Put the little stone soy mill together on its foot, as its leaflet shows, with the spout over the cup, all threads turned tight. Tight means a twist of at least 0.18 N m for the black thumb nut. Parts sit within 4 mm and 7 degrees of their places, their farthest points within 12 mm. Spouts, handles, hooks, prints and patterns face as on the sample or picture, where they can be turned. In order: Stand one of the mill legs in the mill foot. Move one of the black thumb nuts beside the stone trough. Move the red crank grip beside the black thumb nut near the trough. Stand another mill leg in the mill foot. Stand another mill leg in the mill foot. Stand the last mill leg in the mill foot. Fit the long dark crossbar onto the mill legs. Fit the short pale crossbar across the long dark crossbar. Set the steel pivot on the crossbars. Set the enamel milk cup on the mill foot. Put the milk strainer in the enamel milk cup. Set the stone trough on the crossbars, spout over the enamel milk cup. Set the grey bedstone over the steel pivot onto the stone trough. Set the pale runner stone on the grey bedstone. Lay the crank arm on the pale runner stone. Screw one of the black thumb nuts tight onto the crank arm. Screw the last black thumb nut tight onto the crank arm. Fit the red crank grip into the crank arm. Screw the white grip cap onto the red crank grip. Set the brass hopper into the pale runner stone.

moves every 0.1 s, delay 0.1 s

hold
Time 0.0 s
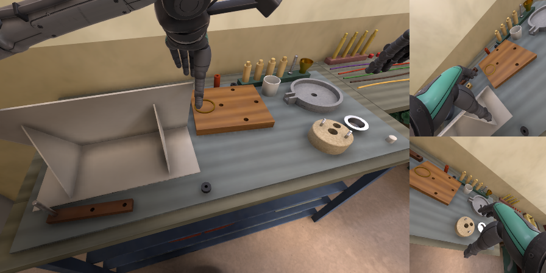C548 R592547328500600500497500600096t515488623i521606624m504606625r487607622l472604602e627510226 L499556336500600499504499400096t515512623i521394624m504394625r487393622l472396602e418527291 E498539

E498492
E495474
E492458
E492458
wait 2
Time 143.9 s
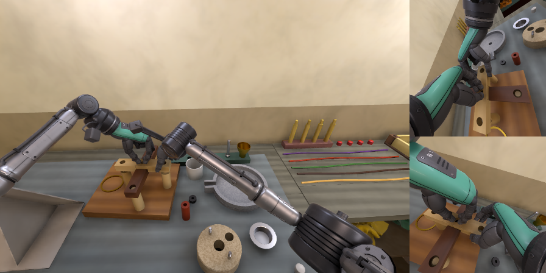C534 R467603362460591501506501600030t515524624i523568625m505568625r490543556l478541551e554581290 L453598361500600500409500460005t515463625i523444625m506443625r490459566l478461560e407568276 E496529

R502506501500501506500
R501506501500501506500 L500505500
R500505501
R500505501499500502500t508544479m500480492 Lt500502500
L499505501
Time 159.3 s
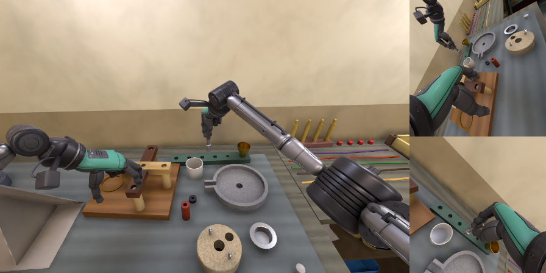C534 R504593390500600501478499597001t515538624i524551625m506557626r490542556l478541551e561562300 L446596327501600501420501441080t515501625i524406626m506406626r490460566l478461560e385568247 E496529

R455482475500491501500 L469502486500491500500
R455483475500491501500 L478502492500494500500
R455483476500490500500 L486501496
R455483475500490500500e480491502 L493501499499499500500
R455484475500491500500 L497500500
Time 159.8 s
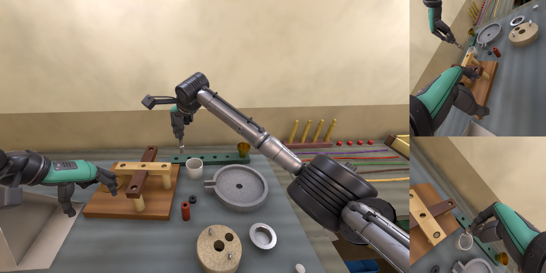C534 R480585377500600501461499592001t515538624i524551625m506557626r490542556l478541551e552560300 L433598322500600500427501431080t515501625i524406626m506406625r490460566l478461560e376555232 E496529

R455489475501491500500
R455496475500491501500e481489500
R460503477500492501500e487485501
R469507482500494500500m499490495r500501499e490486501
R479507488500496500500e493490500
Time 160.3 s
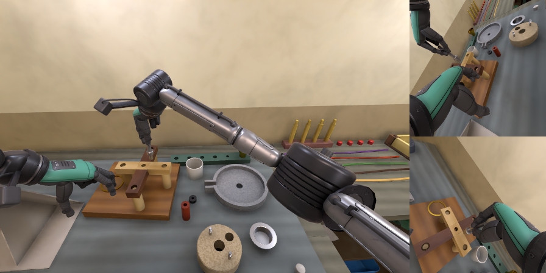C534 R458582365500600502448498585001t515538624i524551625m506557626r490542556l478541551e542554300 L433598322501600500428500431080t515501625i524406626m506406625r490460566l478461560e376555232 E496529

R487505493500497500500e497495499
R494501497e500497499
hold
hold
hold
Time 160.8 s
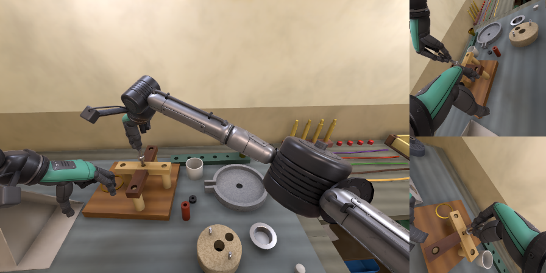C534 R453584362500600502445498583001t515538624i524551625m506557626r490543556l478542551e540551300 L433598322501600500428500431080t515501625i524406626m506406625r490460566l478461560e376555232 E496529

hold
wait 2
R500502499502500501500
R501505498504500501500e509502502
R501506498e508499502
R500504499t500512496m500490495e504496501
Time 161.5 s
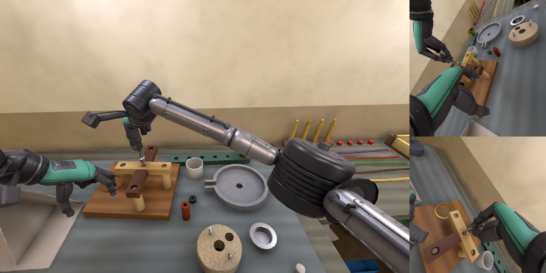C534 R453585362499600505445496583001t515538624i524551625m506557626r490543556l478542551e542552301 L433598322501600500428500431080t515501625i524406626m506406625r490460566l478461560e376555232 E496529

R500504500e502496501
R500505500e502497501
R500507499e502497501
R501508499e503498500
R501508499e502501500
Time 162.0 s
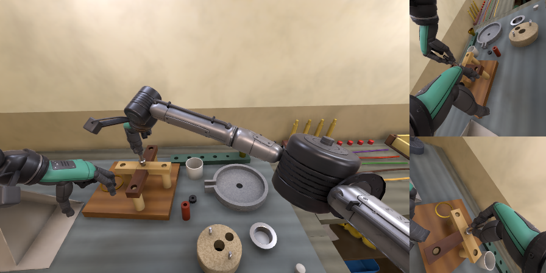C534 R453589362499600505445495583001t515538624i524551625m506557626r490543556l478542551e543550301 L433598322501600500428500431080t515501625i524406626m506406625r490460566l478461560e376555232 E496529

R500508499e501503500
R500507500
R500505501
R500505500
hold
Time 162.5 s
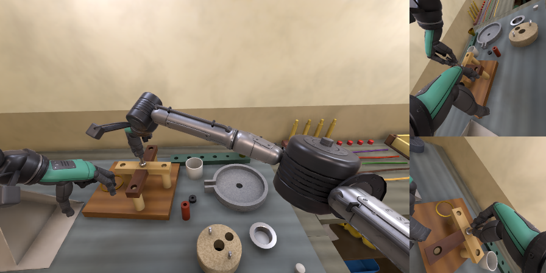C534 R453591362498600506445494583001t515538624i524550625m506556625r490543556l478542551e543551301 L433597322501600500428500431080t515501625i524406626m506406625r490460566l478461560e376555232 E496529

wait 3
R500504500t500507498i499498499m500495498
R500503500t500501500i500500501m500499500
Rt500499500i500501500m500501500
R500501500t500498500i500502500m500502500
R500494500t500498500i500503500m500502500
R500484500t500498500i500504500m500503500
R501471499t500492499i501514500m500508499r500500503l500500502
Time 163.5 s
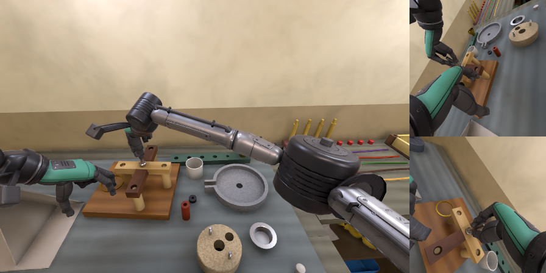C534 R453591362499600505445495583006t515535625i524553625m506559626r490543556l478542551e543551301 L433597322501600500428500431080t515501625i524406626m506406625r490460566l478461560e376555232 E496529

R503463498t500490500i500515500m500510500r500499503l500499503 L501499500
R511465496500498500500t500492500i500512500m500507500r500498507l501498506 L505497504
R521475493499497500500r500499504 L510494509
R535490489499495500500l500500503e540500504 L517489517
R546503485498494500500r500500502l500500502 L525485524
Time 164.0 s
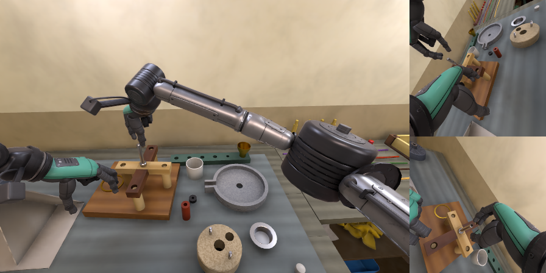C534 R456577360499600506443495582028t514526625i524568625m506568625r490541561l479540555e548545303 L434597323501600500428500431080t515501625i524406626m506406625r490460566l478461560e378558235 E496529

R552511482498493499500l500500502 L532481529
R553513482498492499500r500500502 L535479532
R552514481498492499500r500500502 L536479534
R552514481498492499500l500500501 L536483534
R552513481498492499500e552506479 L537491535
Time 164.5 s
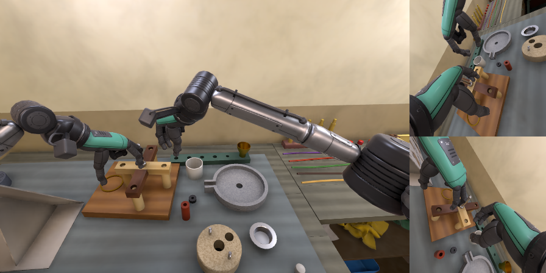C534 R483580351499600503433497574029t515525625i524568625m506568625r490541564l478540559e576551300 L450587339500600499427500431080t515501625i524406626m506406625r490460566l478461560e390568257 E496529

R553514481498492499500r500499501e550503475 L537500535501499500500
R552514481498492499500 L537509535
R551513482498493499500 L536514535
R545512484498493499500 L536517535
R537510486498494499500 L535518535
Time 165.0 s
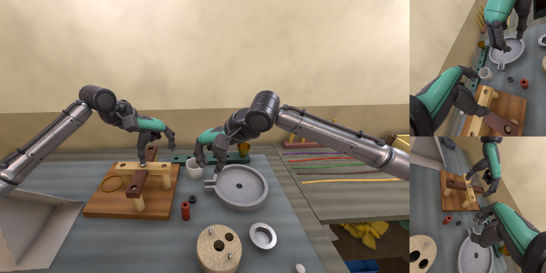C534 R510587341500600501424499564029t515525625i524568625m506568625r490540566l478540559e602554286 L470588358500600499428499431080t515501625i524406626m506406625r490460566l478461560e408568277 E496529

R526507490 L534522533
R516504494499498500500 L532526532501500500500
R507502498 L527533527
R502501499 L521539522
L515538516
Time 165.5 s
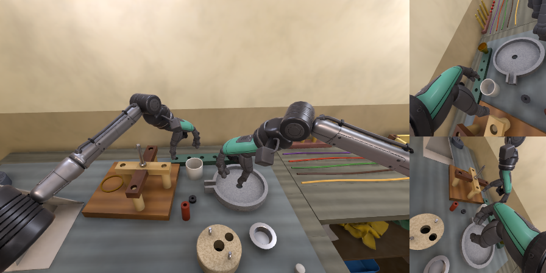C534 R522590337500600500420500559029t515525625i524568625m506568625r490540566l478540559e611554277 L486598373500600499427499431080t515501625i524406626m506406625r490460566l478461560e429567288 E496529

L510533512
L506524508
L504515505
L502507502
hold
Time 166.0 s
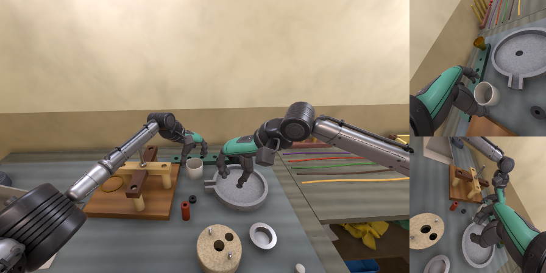C534 R522590336500600500420500559029t515525625i524568625m506568625r490540566l478540559e611554277 L493614380500600499428500431080t515501625i524406626m506406625r490460566l478461560e440568289 E496529

hold
L499500500
hold
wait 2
L499503500
L499508500
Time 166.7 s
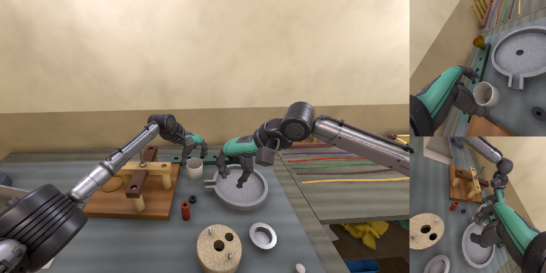C534 R522590336500600500420500559029t515525625i524568625m506568625r490540566l478540559e611554277 L493615380500600500428500431080t515501625i524406626m506406625r490460566l478461560e440568289 E496529

L500513500
L500515500t500498500m500502500
L500514500t500496500i500503500m500505500
L500510500
L500505500t500496500m500505500
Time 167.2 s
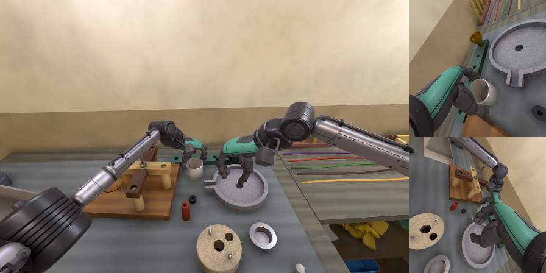C534 R522590336500600500420500559029t515525625i524568625m506568625r490540566l478540559e611554277 L493621381500600500428500431077t515499625i524406626m506408625r490460566l478461560e442569289 E496529

Lt500496500i500503500m500505500
L500500500t500496500m500505500
Lt500496500m500505500
Lt500496500i500503500m500505500
Lt500496500m500505500
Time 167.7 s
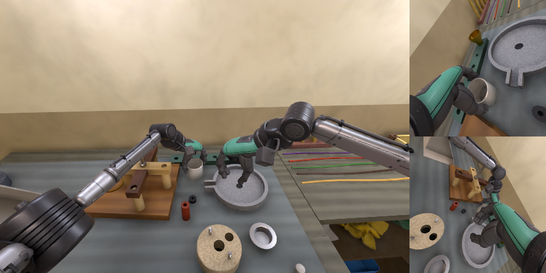C534 R522590336500600500420500559029t515525625i524568625m506568625r490540566l478540559e611554277 L493623381500600500428500431064t515493624i524411626m506416626r490460566l478461560e442570288 E496529

Lt500501500m500500499
Li500503500m500499500
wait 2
L500495500i500503500
L500489500
L500481500i500504500
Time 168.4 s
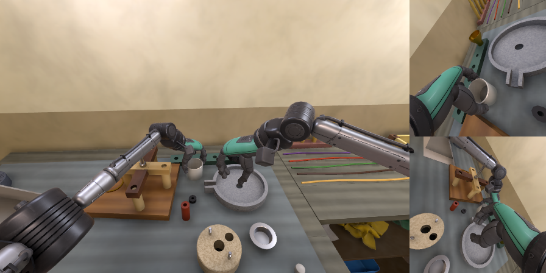C534 R522590336500600500420500559029t515525625i524568625m506568625r490540566l478540559e611554277 L493622381500600500428500431063t515494624i524416626m506416626r490460566l478461560e442570288 E496529

L500475499t500497500i500500499m500502500
L500474499t501491500i500502499m500504499r500500498l501500498
L500477499t501485499i499504499m500508498r500500497l501500497e493491503
L500483500t501484499i499507500m500508499r500500497
L500489500t499500500i500504501m500503501r500500502l500500501
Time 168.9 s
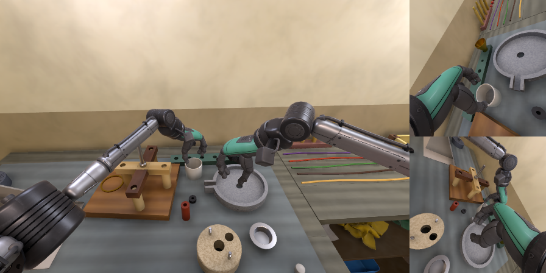C534 R522590336500600500420500559029t515525625i524568625m506568625r490540566l478540559e611554277 L493611381500600500428500431052t516486624i524419625m506420625r490460564l479461558e439567290 E496529

L500495499t499500500i501504500m500503501
Lt499499500i501504500m500504500l500500502
L500499500t500496500i500505500m500505500
Li500505500m500505500
Lt500497500i500505500m500504500
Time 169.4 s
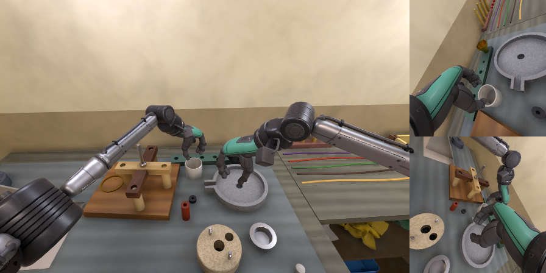C534 R522590336500600500420500559029t515525625i524568625m506568625r490540566l478540559e611554277 L493608381500600500428500431036t515479624i524428625m506428625r490460566l479461559e438565290 E496529

Lt500497500i500505500m500505500
Lt500496500i500505500m500505500
Li500505500m500504500
Lt500496500i500505500m500505500
Lt500496500i500505500m500505500
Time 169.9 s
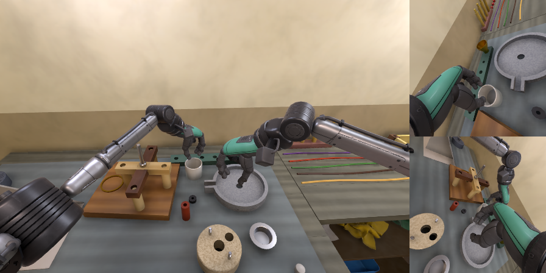C534 R522590336500600500420500559029t515525625i524568625m506568625r490540566l478540559e611554277 L493608381500600500428500431025t515475624i524435625m506435625r490460566l479461559e438565290 E496529

Lt500496500i500505500m500505500
Lt500496500i500505500m500505500
Lt500496500i500505500m500505500
Lt500496500i500505500m500505500
Lt500496500i500505500m500505500
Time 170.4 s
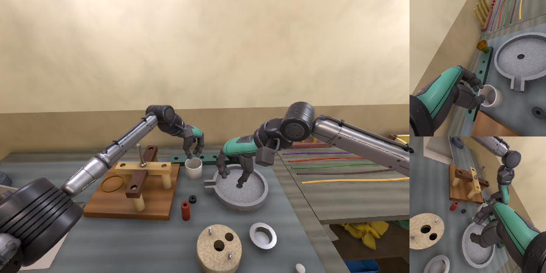C534 R522590336500600500420500559029t515525625i524568625m506568625r490540566l478540559e611554277 L493608381500600500428500431011t515469624i524443626m506443625r490460566l479461559e438565290 E496529

Lt500496500i500506500m500505500
Lt500496500m500505500
Lt500495500
Lt499495500 B500493500
Lt499495500 B501480500
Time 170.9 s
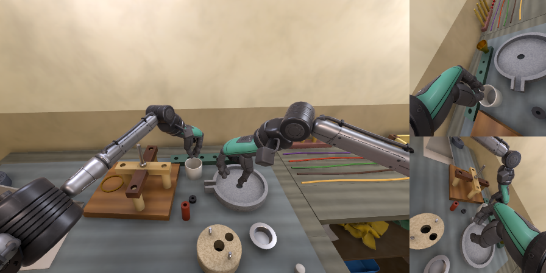C534 R522590336500600500420500559029t515525625i524568625m506568625r490540566l478540559e611554277 L493608381500600500428500431000t516463624i524449626m506449625r490460566l479461559e438565290 E496529

Lt500495500 B501466500
Lt500497499i499502499m500502499 B501456500
Lt501492497i499505498m500504498r500499498l500500499 B501450500
Li499504498r500500497l501500497 B502449500
Lt500496499i499502499m500502499r500500497 B502454500
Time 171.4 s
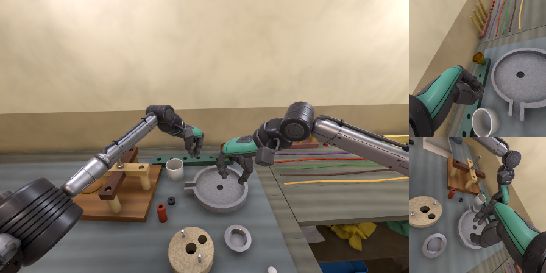C534 R522590336500600500420500559029t515525625i524568625m506568625r490540566l478540559e608554277 L493608381500600500428500431000t515459624i524450625m506450625r490460565l479461559e435565290 E496529

Lt500497499r500500497 B501463500
Lr500500497l500499498 B500475500
Lr500499498
Lr500499498
hold
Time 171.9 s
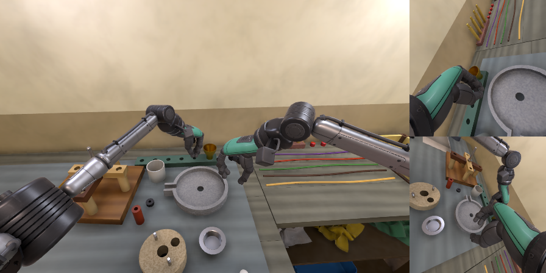C534 R522590336499600500420500559029t515525625i524568625m506568625r490540566l478540559e610554277 L493608381500600500428500431000t515459624i523450625m506450625r490459561l479460555e437565290 E496529

hold
L502500500
hold
hold
hold
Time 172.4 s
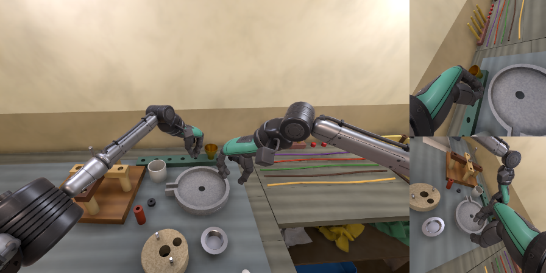C534 R522590336500600500420500559029t515525625i524568625m506568625r490540566l478540559e611554277 L493608381500600500428500431000t515459624i523450625m506450625r490459560l479460555e438565290 E496529

hold
hold
hold
L494501499500498500500t500501500i501498501m500497500r500500501
L484502498500495500500t500517502i503481503m501480503r500500502l500500502
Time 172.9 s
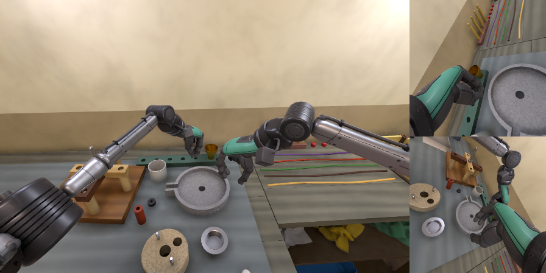C534 R522590336500600500420500559029t515525625i524568625m506568625r490540566l478540559e611554277 L493608380500600500428500431000t515459624i523450625m506450625r490459560l479460555e438565290 E496529

L470505497500492500500t500535501i503465502m501464502r500499503l500501504
L459507496500489500500t500539500i500462500m500463500r500499503l500501504
L451508496500486500500i499473498m499473498r500500502
L449509495500485500500i498486498m499487498r500500502
L454510495500487500500r500501501
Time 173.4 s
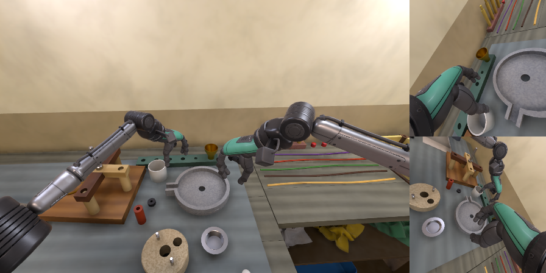C534 R522590336500600500420500559029t515525625i524568625m506568625r490540566l478540559e612554277 L477611379500600500440500420071t515497625i525411627m507411626r490458564l479461559e426570285 E496529

L462509496499489500500i499498499r500501501
L473506498499492500500
L483504499500495500500r500501501
L492502499
hold
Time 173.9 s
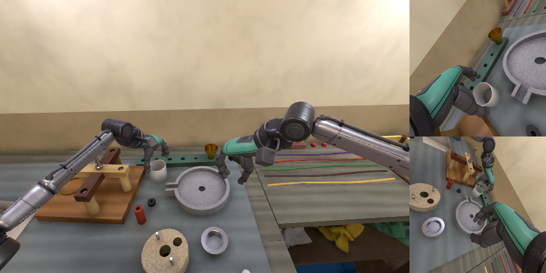C534 R522590336500600500420500559029t515525625i524568625m506568625r490540566l478540559e612554277 L458615377501600500456500410081t515501624i524406625m506406626r490460566l479461559e416574279 E496529

hold
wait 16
L501500500
hold
hold
L500499500
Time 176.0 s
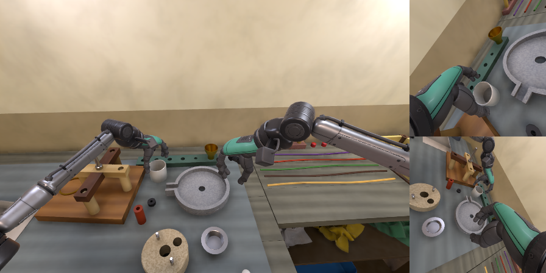C534 R522590336500600500420500559029t515525625i524568625m506568625r490540566l478540559e611554277 L458615377500600500456500410081t515501624i524405625m506406626r490460566l479461559e416574278 E496529

hold
L500500500
L500503500
L500507500
L500512500
L500515500t500498500i500503500m500502500
L500514500t500496500i500506500m500505500
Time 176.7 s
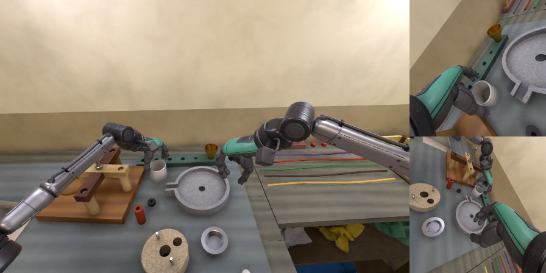C534 R522590336500600500420500559029t515525625i524568625m506568625r490540566l478540559e611554277 L458619378500600500456500410081t515501624i524406625m506406625r490460566l479461559e416575278 E496529

L501511500t500496500
Lt500496500i500506500m500505500
L500502500t500496500i500506500m500505500
Lt500496500i500506500m500505500
Lt500496500i500505500m500505500
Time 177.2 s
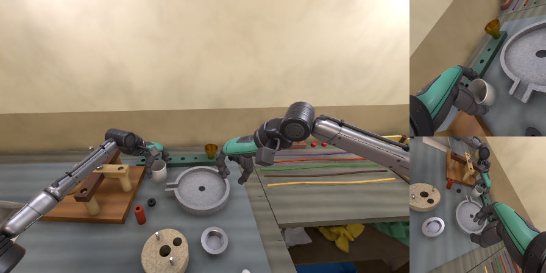C534 R522590336500600500420500559029t515525625i524568625m506568625r490540566l478540559e611554277 L458623378500600500456500410066t515495625i524415625m506413626r490460566l479461559e417576278 E496529

Lt500496500i500505500m500505500
Lt500496500i500501500m500505500
Lt500501500m500505500
Lt500495500i500502500m500502499
Lt500489500i499506500m500504499r500500497l500499498
Lt501483499i499508499m500505498l501500497
Lm500506499r500500497l501499497
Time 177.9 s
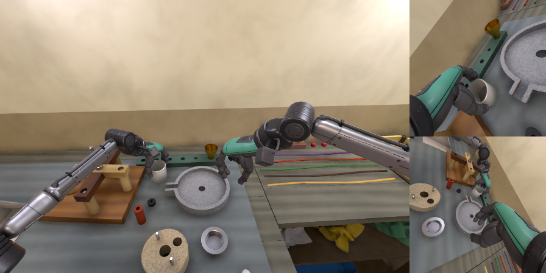C534 R522590336500600500420500559029t515525625i524568625m506568625r490540566l478540559e611554277 L459623378500600500456500410061t515494624i524418625m506418625r490460566l479461559e417576278 E496529

Lt501484499m500508499r500500497l501499498
Li499508500r500500497l501500498
Lr500500497l500500498
L500498500500499500500r500500497l500500498
L498493501
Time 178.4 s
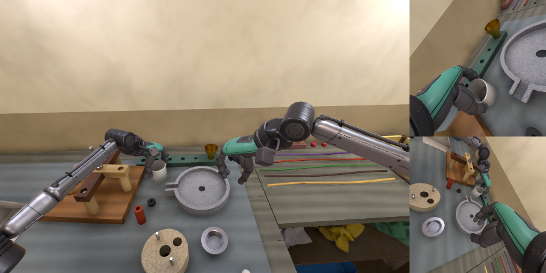C534 R522590336500600500420500559029t515525625i524568625m506568625r490540566l478540559e611554277 L458623378500600500456500410059t515492624i524419626m506418625r491460560l479460555e417576278 E496529

L494486502500498500500r500499497l500499498
L487475504500496500500e491488503
L481466505500494500500
L476459506500493500500r499499499l500499498
L473457506500492500500
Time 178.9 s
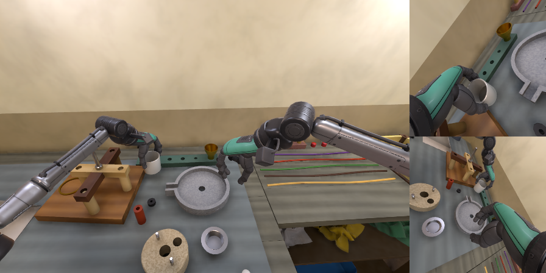C534 R522590336500600500420500559029t515525625i524568625m506568625r490540566l478540559e611554277 L453614379500600500461500408059t515492624i524419626m506418626r491459557l479459552e414572279 E496529

L470455506500491500500
L470455505500490500500r500498499
L466458504500489500500
L462465502500488500500
L455477498499485501500
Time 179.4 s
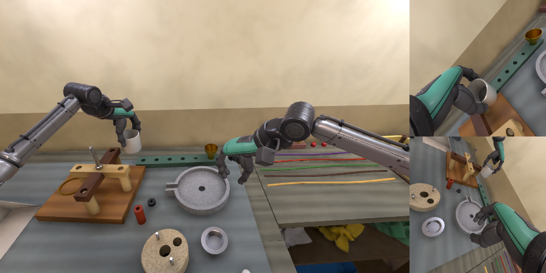C534 R522590336500600500420500559029t515525625i524568625m506568625r490540566l478540559e611554277 L436589382500600500479500402059t515492624i524419626m506418626r490457556l478458551e409563280 E496529

L450489494499483501500
L448496489500483500500
L449499484500483500500e476499480
L451500479500482500500e475499477
L454499475500482500500e476500475
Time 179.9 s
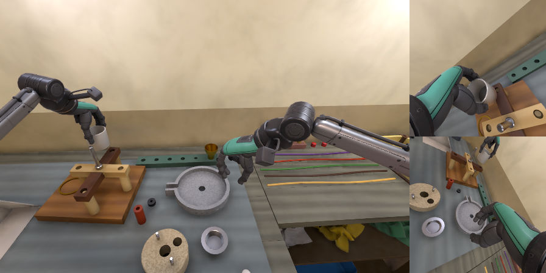C534 R522590336500600499420500559029t515525625i524568625m506568625r490540566l478540559e612554277 L410585377500600500510500400059t515492624i524419626m506418626r490457556l478458551e400560274 E496529

L457501471500483500500e476500472
L461505470500485501500
L469515474500488501500
L479526480500491500500
L487539487499495500500
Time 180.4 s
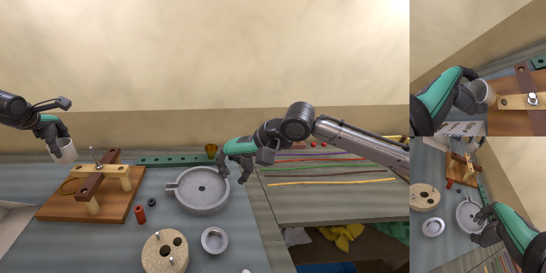C534 R522590337500600500420500559029t515525625i524568625m506568625r490540566l478540559e612554277 L390590363500600500536500407059t515492624i524419626m506418626r490457556l478458551e388561259 E496529

L493546493499497500500
L496544496
L498536497500499500500
L499524497
L500515498
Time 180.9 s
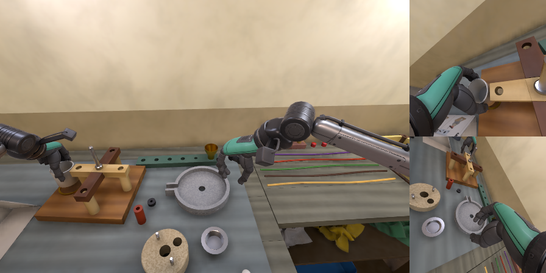C534 R522590336500600500420500559029t515525625i524568625m506568625r490540566l478540559e612554277 L387611360500600499541500409059t515492624i524419626m506418626r490457556l478458551e387566253 E496529

L500506499
L500502500
hold
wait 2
L500502500501500500500
L500504501502500499500
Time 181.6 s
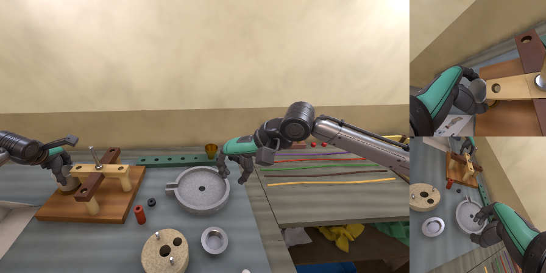C534 R522590336500600500420500559029t515525625i524568625m506568625r490540566l478540559e612554277 L387613360500600500541500409059t515492624i524419626m506418626r490457556l478458551e387568252 E496529

L499505500
L499504500
L500504500
L501503500
L501502500
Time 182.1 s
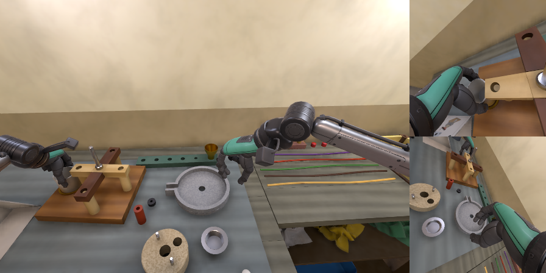C534 R522590336500600500420500559029t515525625i524568625m506568625r490540566l478540559e612554277 L386616360501600501541501409059t515492624i524419626m506418626r490457556l478458551e387568252 E496529

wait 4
Lt500492500i500504500m500504500
L501500500t501500500i500500501m500501500
Lt500501500i500499500m500499500
L501498500t500502500i500499500m500498500
L500492500t500502500i500498499m500498500
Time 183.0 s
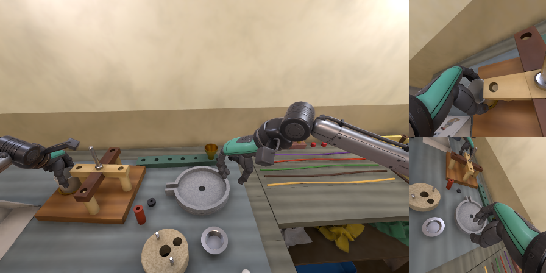C534 R522590336500600500420500559029t515525625i524568625m506568625r490540566l478540559e611554277 L387616360501600501541501409061t515493624i524418626m506417626r490457556l478458551e387569252 E496529

L500483500t500502500i500497500m500497500
L504470499t500507500i500490500m500490500r500501504l500501503
L509459497t500502500i500495500m500496500
L520455492500502500500t500506500i500492500m500493500r500502507l501502506e494486500
L530456489500503500500t500505500i500494500m500494500l500501503e494486499
